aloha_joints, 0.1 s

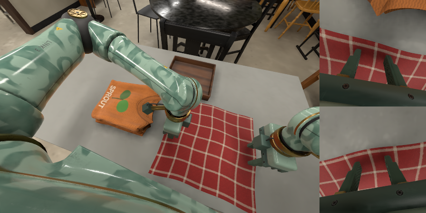R joints 92 59 -96 134 106 -100 14, 374 -222 25, 0 0 -100, -100 -7 0, 47. L joints 99 22 -104 125 107 -95 47, 356 50 24, 0 0 -100, 100 7 0, 47. Torso joints 237. Base. Camera 175 27 456, 49 21 -84, 39 -92 0
[1.733, 0.381, -1.811, 2.176, 1.875, -1.657, 0.821, 0.42, 1.598, 1.024, -1.678, 2.342, 1.844, -1.738, 0.237, 0.43, 0.237, 0.000, 0.000, 0.000]

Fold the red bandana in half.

[1.714, 0.380, -1.819, 2.167, 1.850, -1.652, 0.815, 0.42, 1.576, 1.024, -1.682, 2.336, 1.813, -1.723, 0.229, 0.43, 0.237, 0.000, 0.000, 0.000]
